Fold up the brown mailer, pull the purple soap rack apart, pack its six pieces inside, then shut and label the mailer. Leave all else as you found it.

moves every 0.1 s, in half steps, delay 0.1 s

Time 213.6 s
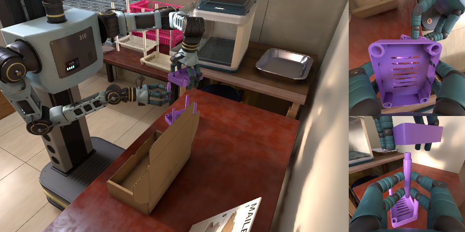C538 R496646473598509517518500402007t519490630i519513631m481512630r481490629e371659443 L513629476491599505431490571081t518547631i519450630m481450631r481547631e496589545

R412492480504490510500 L497498500
R436492481507482521500
R460496483510474530500t500527483i500456463m500458466r500538470
R473496484511472534500e543506393 L500502500500502500500
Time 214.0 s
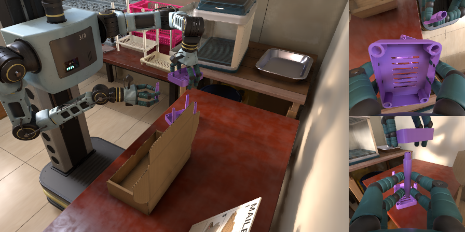C538 R483645470596515524523504403007t519490630i519513631m481512630r481490629e361660436 L513629476491599505431490571081t518547631i519450630m481450631r481547631e496589545

R476498479511474537500 L496508501499516499500
R479498470511478540500 L492514503497530497500
R483502455510490541500 L487520504497542497500
R489506441507500544500 L487524504497548497500
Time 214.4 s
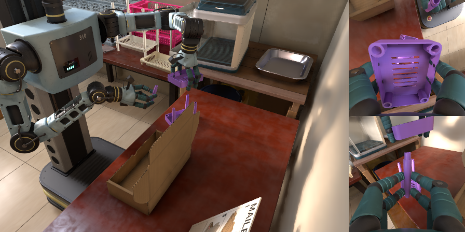C538 R480646467587533538534517407007t519490630i519513631m481512630r481490629e367660420 L512631476492600505438491578081t518547631i519450630m481450631r481547631e496590546

R493508431504508547500 L487524504499550496500
R496508428503510548500 L487524504497550497500
R496508428503514548500 L487524504497548497500
R495510426501516547500 L487524504497548497500e499504513
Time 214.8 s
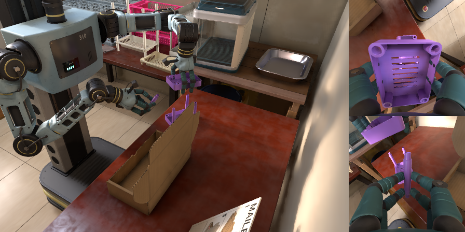C538 R478648455577553536525527407007t519490630i519513631m481512630r481490629e374660415 L511635477495600505463493593081t518547631i519450630m481450631r481547631e496591547

R495510426500518545500 L486526506499548496500
R496510425498518547500e564486479 L486524506500548497500
R497510426498518547500 L487526507500548497500
R497508426497520545500 L489524506500548497500
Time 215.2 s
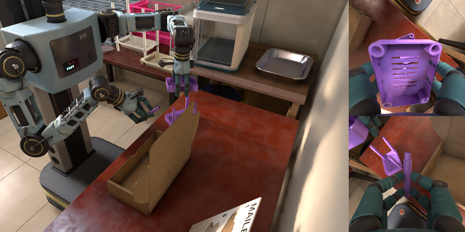C538 R477650441561573529506533406007t519490630i519513631m481512630r481490629e385658412 L509640478499600505494495600081t518547631i519450630m481450631r481547631e495593550

R496508428496522544500 L489524506500548497500
R496510425494522545500 L487524504500548497500
R495510418493522544500e552466456 L487524504501548496500
R492512407491524542500e543456429 L487526504503548497500
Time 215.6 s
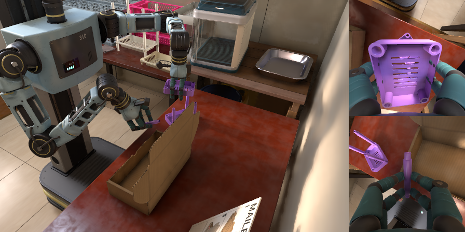C538 R477652431546586522489530405007t519490630i519513631m481512630r481490629e393655410 L507644479502600505518495598081t518547631i519450630m481450631r481547631e494594551

R488512391490524541500e530446403 L487524504503548497500
R485512380489524542500e520436393 L487522504503546497500
R483512373487524541500e512426390 L492516503501532499500
R483512370487526541500e507418397 L493508501
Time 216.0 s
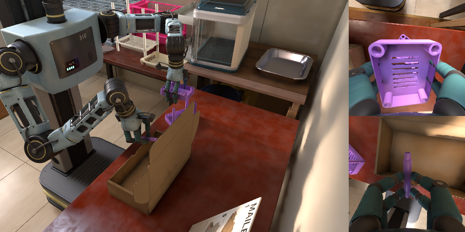C538 R475655412526596512470520407007t519490630i519513631m481512630r481490629e398647396 L506648480505600506544493589081t518547631i519450630m481450631r481547631e494596552

R483512367486526540500e503414407 L496502501500506500500
R485518374486524537500e502414419
R486548407489518525500t500527484i500456462m500458465r500538471e490434439
R490584445e480466463
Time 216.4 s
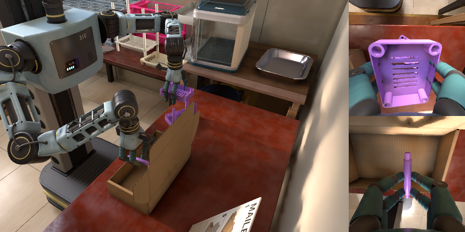C538 R472658391504600502454504411007t519490630i519513631m481512630r481490629e399633380 L505649480505600505549493587081t518547631i519450630m481450631r481547631e494596553

R494610477496504504500e477500489
R497614492e482520504
R499598501499500499500e487526513
R499576504t500521489i500463474m500465476r500531480e491522511
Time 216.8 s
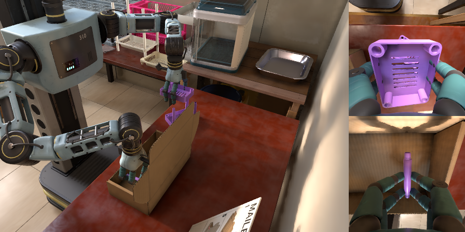C538 R471678385499600500451499413007t519490630i519512631m481512630r481490629e396631376 L505649480505600505549493587081t518547631i519450630m481450631r481547631e494596553

R499544504t500507497i500486494m500487494r500512495
Rt500499500i500501500m500501500r500499500
Rt500497500i500503500m500503500r500497500
Rt500496500i500505500m500505500r500496500
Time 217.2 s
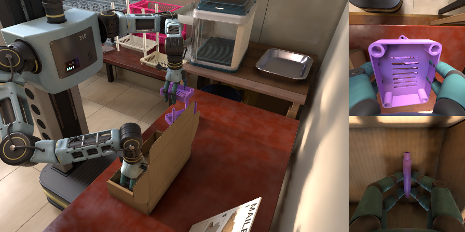C538 R471683386500600499451500413011t519487630i519514631m481514631r481487630e395633377 L505649480505600505549493587081t518547631i519450630m481450631r481547631e494596553

Rt500493500i500508500m500507500r500493500
Rt500493500i500509500m500508500r500493500
Rt500496501i500509501m500507501r500496501
Rm500506501r500498501
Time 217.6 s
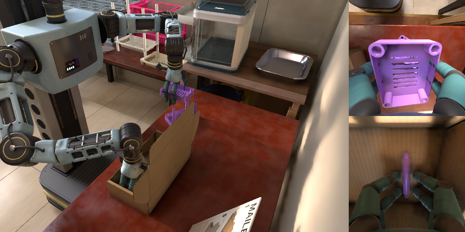C538 R471683386500600499451500413024t519480630i519520631m481520630r481481630e395633377 L505649480505600505549493587081t518547631i519450630m481450631r481547631e494596553

Rt500498501m500503501
Rt500503499i500493499m500494499r500505499
Rt500507498i500486497m500487497r500510497
R499498501i500486496m500486496r500511496
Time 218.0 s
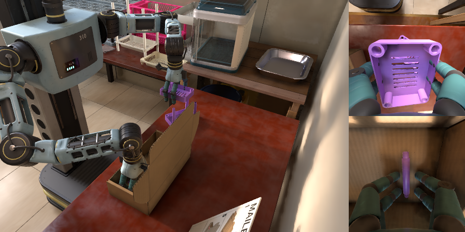C538 R471683386500600499451500413023t519481630i519520631m481521631r481483630e395633377 L505649480505600505549493587081t518547631i519450630m481450631r481547631e494596553

R499470501t500497501i500503501m500502501r500495501
R499438501t500494502i500508502m500507502r500491502
R494406503t500494501i500509502m500508502r500491502
R490390504t500493500i500508501m500508501r500492501e510462479
